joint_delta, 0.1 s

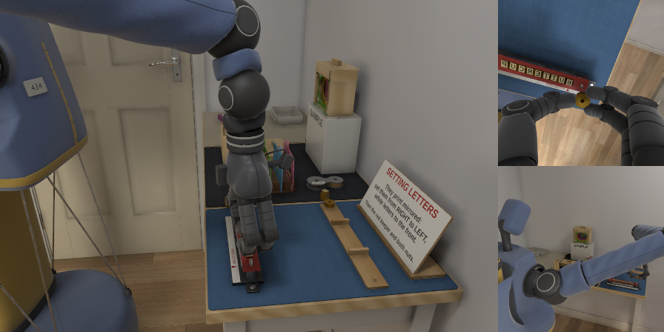R joints 129 51 -136 102 -71 18 -159, 753 -461 85, 2 -1 -100, 41 -91 2, 13, tips 0 -19 158, 15 16 160, -15 16 160. Torso joints 535. Base. Camera 792 -1012 481, -6 91 -41, 100 7 0

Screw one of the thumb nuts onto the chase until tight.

R486497501497509492503487t500505498i500495498m500497499 B500500500
